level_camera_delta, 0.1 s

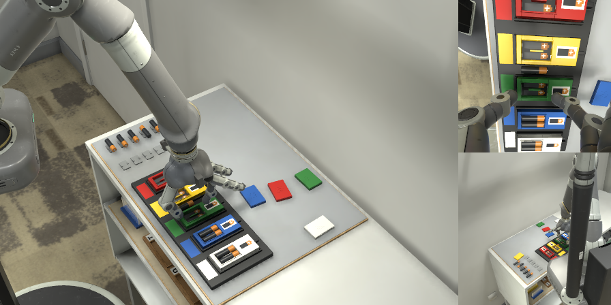R -116 1172 1045, 3 100 3, 84 -4 55, 56, tips 0 -41 176, 30 125 157, 0 39 178, -30 123 158. Base. Camera 1248, -2 69 72, 100 2 0

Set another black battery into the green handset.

R485504521498499502501t500500500i500500500m500500500r500502498
